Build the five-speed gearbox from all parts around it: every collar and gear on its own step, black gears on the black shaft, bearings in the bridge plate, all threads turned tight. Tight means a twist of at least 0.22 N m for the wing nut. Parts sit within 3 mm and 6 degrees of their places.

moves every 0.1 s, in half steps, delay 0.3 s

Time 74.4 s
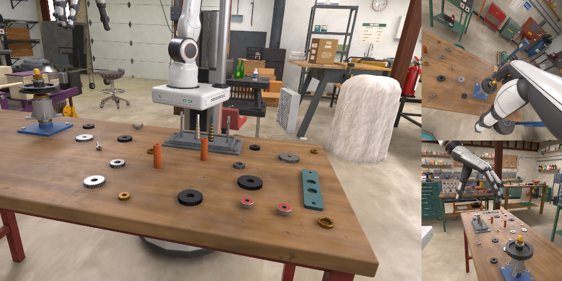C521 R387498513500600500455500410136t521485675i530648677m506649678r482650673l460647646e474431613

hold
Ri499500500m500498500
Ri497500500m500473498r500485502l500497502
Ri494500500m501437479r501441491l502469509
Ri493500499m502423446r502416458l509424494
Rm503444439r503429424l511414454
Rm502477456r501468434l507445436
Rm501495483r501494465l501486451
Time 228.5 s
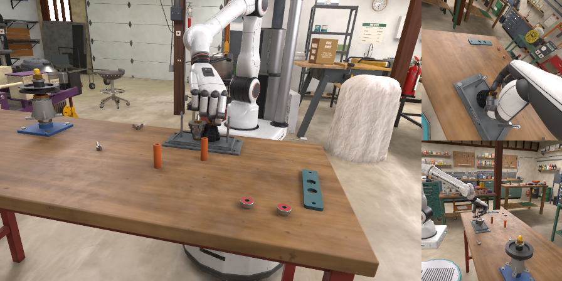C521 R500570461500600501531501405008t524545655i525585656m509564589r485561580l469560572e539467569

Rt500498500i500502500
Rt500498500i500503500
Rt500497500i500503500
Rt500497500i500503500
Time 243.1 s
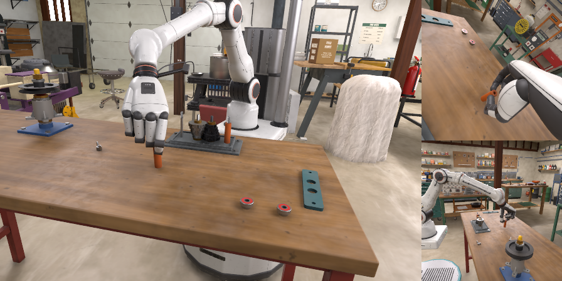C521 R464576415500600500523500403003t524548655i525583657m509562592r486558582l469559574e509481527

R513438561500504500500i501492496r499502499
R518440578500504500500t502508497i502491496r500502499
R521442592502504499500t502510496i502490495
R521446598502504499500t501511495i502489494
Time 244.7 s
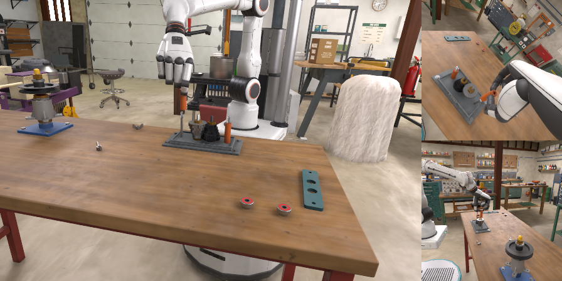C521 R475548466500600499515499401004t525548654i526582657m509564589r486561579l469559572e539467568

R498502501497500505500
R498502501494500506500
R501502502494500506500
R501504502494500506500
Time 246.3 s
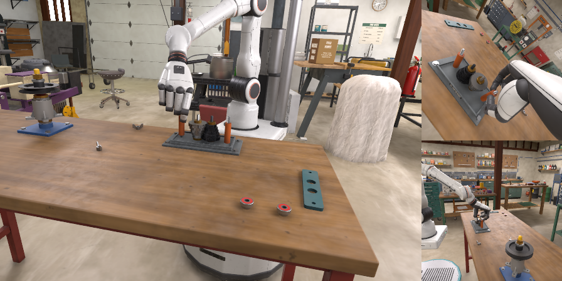C521 R475571465495600495515496401004t525548654i526582657m509564589r486561579l469559572e537467566

Rt502513495i502487494
Rt502508497i501492496
Rt501504498i501496498
Rt500500499i501500500
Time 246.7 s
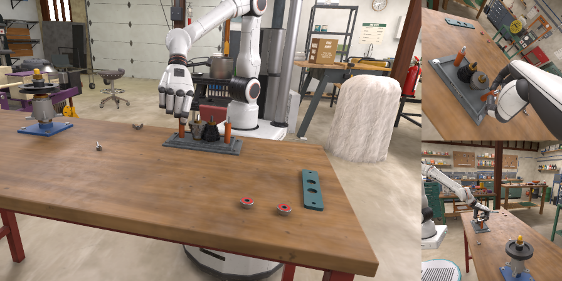C521 R475572465495600495515496401004t525548654i526582657m509564589r486561579l469559572e537467566

Rt499499500i500501500
Rt500498500i500502500
Rt500498500i499502499
Rt500497500i499503500
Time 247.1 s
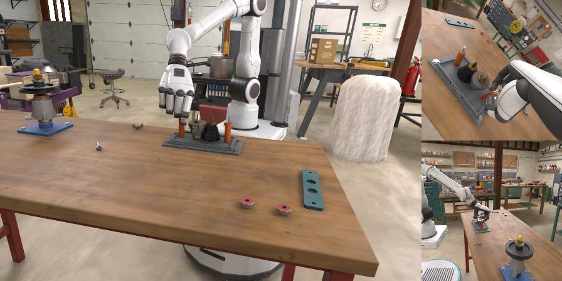C521 R475572465495600495515496401006t525546654i526583657m509564589r486561579l469559572e537467566

hold
Rt500500501i500503500m500499506r500498505l501498504
Rt500501500i500502500m500499508l500498504
Rt500502500m500499508r500497510l501497508
hold
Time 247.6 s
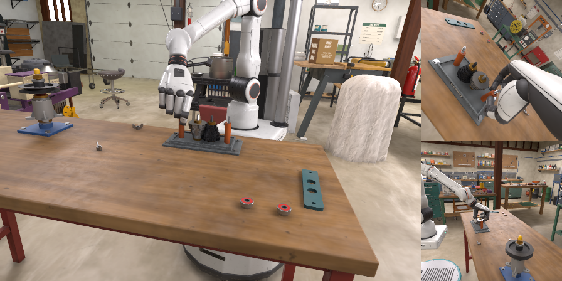C521 R475572465495600495515496401010t524543654i525587657m509564589r486561579l469559572e537467566

Rm500500505r500499506l501499505
R503494501m500500506r500500503
R503482501m500500507l500500502
R502462499500496500500t500494500i499505500m500500508r500500502
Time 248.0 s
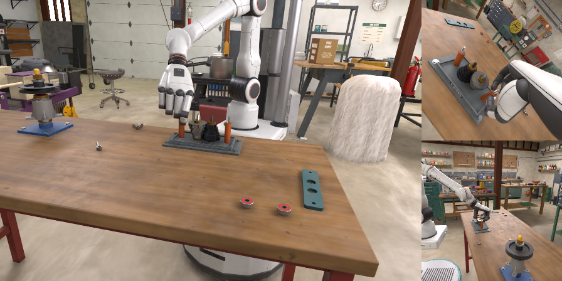C521 R475572465495600495515496401009t525545655i525588657m509562597r486557590l470556581e537467566

R500438500501490502500t499488501i498511500l501500502
R512426490503484501500t499487502i498512500m500500501
R532432475502478499500t499492501r500500501
R553452456504474499500t500497499
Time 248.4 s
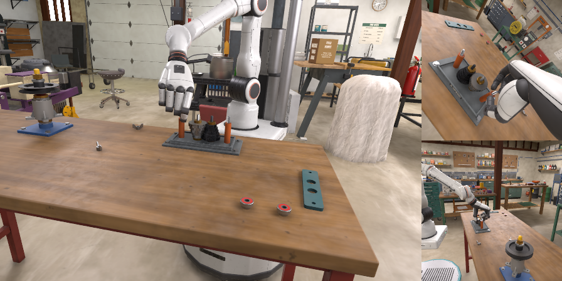C521 R475564465494600495519496402016t524540655i524593657m509562607r486557593l469556583e538467567

R568472443503472497500
R578490435501472497500t500500499
R580500433501472497500
R580506435501472497500
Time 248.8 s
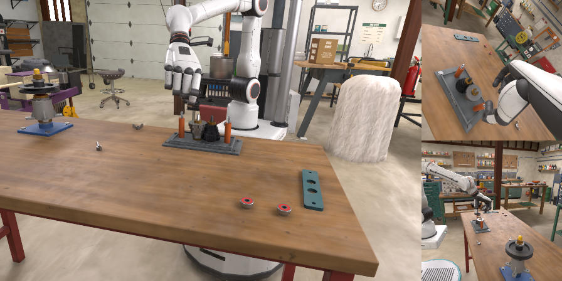C521 R483554459495600496534498406028t524532655i523601657m509562606r486557593l470556584e536467566

R580510435499474498500
R582514434499474498500
R580516435499472498500
R578520435499472496500
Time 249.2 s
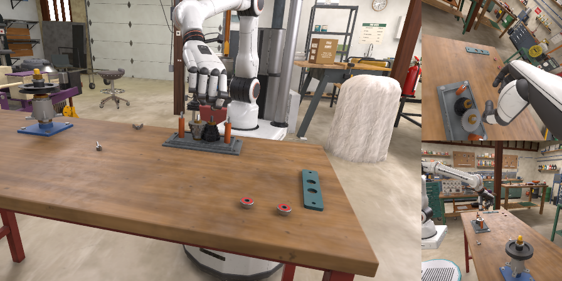C521 R501554444496600498553500415028t523532655i523601657m509562606r486558594l470556584e532468557

R578520435499474496500
R576520436499474498500
R576522436499474498500
R579524437499474496500
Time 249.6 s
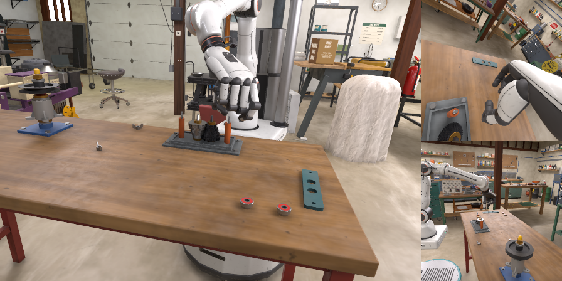C521 R518558430498600498569501428028t523532655i523601657m509562606r486558594l470556584e529470544

R578526435499472496500
R578528435499472498500
R576530436499474498500
R572532442499474498500
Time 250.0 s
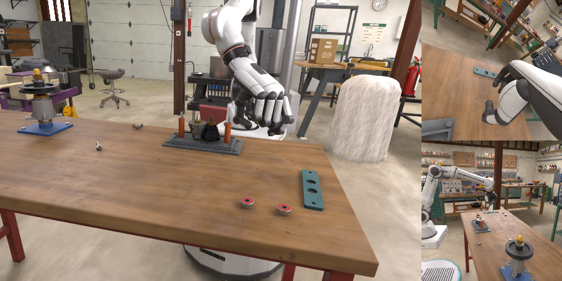C521 R535563416498600499582501443028t523532655i523601657m509562606r486558594l470556584e528477527

R569538445499474496500
R553540456499476496500
R533538473497480499500
R513526489497488499500
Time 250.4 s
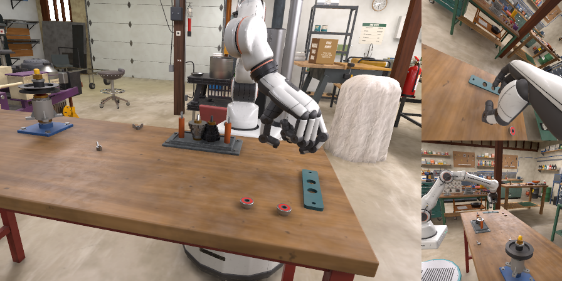C521 R553571401499600501593502463028t523532655i523601657m509562606r486558594l470556584e531488509

R503510497
R498500501
R499498503499500498500
R499498503
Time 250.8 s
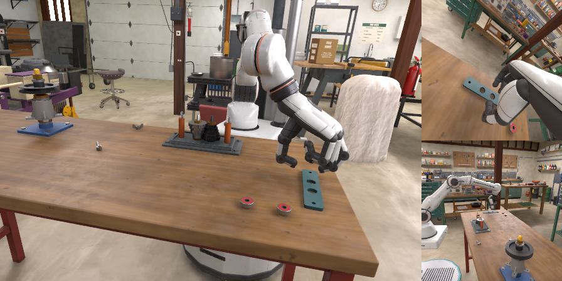C521 R558577397499600501596501473028t523532655i523601657m509562606r486558594l470556584e532494502

hold
R504504501
R516518499
R522534497
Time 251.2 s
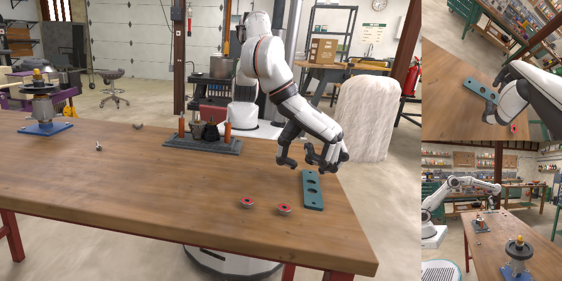C521 R558577397500600501596500473028t523532655i523601657m509562606r486558594l470556584e532494502

R520544498
R513542500
R504528501
R500510500
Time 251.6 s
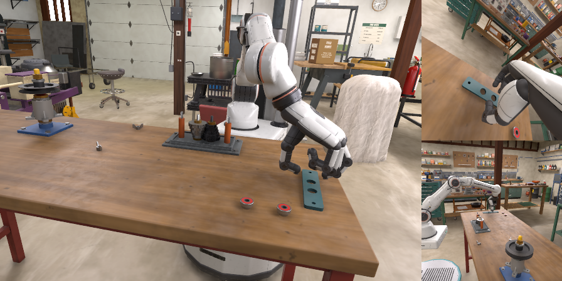C521 R562582396500600501596500473028t523532655i523601657m509562606r486558594l470556584e533496500

R499502503
hold
hold
Rt501508500i501495500
